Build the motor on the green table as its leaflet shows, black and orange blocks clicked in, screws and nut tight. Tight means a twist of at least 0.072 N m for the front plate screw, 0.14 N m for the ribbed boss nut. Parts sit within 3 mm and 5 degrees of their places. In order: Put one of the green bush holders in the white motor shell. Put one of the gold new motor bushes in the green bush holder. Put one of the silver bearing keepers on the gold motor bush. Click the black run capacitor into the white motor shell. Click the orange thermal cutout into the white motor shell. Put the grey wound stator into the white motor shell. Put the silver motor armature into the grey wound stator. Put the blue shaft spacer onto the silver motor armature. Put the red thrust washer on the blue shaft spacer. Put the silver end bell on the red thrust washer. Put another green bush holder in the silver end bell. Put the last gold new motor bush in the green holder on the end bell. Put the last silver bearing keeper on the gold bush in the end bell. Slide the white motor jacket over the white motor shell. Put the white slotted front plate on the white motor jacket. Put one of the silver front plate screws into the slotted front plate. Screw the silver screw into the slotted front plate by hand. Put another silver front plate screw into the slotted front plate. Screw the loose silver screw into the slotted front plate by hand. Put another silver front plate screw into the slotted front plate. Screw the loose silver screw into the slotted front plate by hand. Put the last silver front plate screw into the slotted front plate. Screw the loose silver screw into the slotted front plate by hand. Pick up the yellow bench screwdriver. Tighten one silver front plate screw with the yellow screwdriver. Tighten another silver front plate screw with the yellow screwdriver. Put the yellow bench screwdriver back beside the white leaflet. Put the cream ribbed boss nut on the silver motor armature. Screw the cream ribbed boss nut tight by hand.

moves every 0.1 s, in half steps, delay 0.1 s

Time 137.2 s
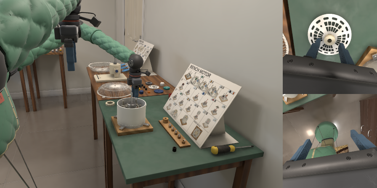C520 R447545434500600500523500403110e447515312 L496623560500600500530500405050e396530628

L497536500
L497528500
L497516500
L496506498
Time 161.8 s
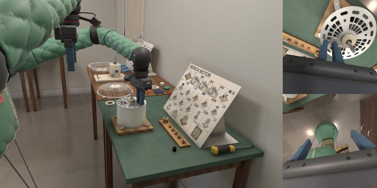C520 R447545434500600500523500403110e447515312 L504602493500600500426500568014e432533597

L496496501500384500500e502478487
L496498501500384500500
L497496500500386500500e504476483
L498498501500384500500
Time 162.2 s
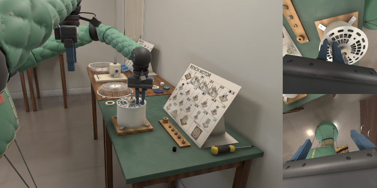C520 R447545434500600500523500403110e447515312 L504602493500600500400500492014e431527595

L498496501500384500500e502476485
L498498501500386500500
L498496501500384500500e501474483
L497498503500384500500
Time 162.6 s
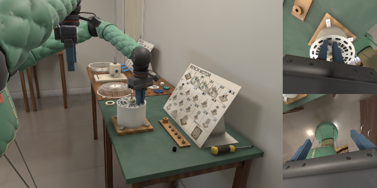C520 R447545434500600500523500403110e447515312 L504602493500600500439500421014e431520593

L497496503499384498500e500472482
L496498501500384500500
L497498500500384500500e500468476
L497498500500386500500
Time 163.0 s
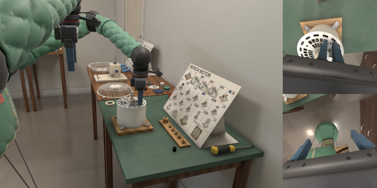C520 R447545434500600500523500403110e447515312 L503602493500600500517500401014e429513590

L498496501500382500500e500466473
L500496503499382498500
L498496501499382498500e499462469
L496496501500386500500
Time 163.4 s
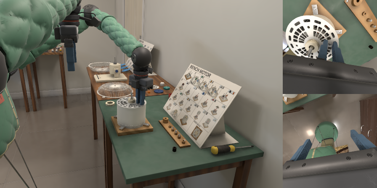C520 R447545434500600500523500403110e447515312 L504602493500600500585500447014e427504585

L496496501500386500500e500462463
L498496501500390500500
L498496501500430500500
hold
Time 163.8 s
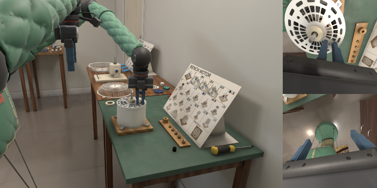C520 R447545434500600500523500403110e447515312 L504602493500600500598500522014e425496579

hold
L497496503499500498486
Le509504492
L497496500
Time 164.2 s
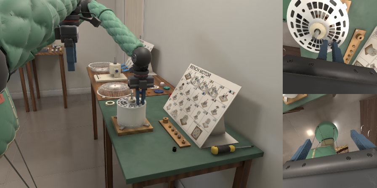C520 R447545434500600500523500403110e447515312 L504602493500600499596500527012e425495579

hold
L497498500500508500500
L497498500500548500500
L497498500500590500500e520550523
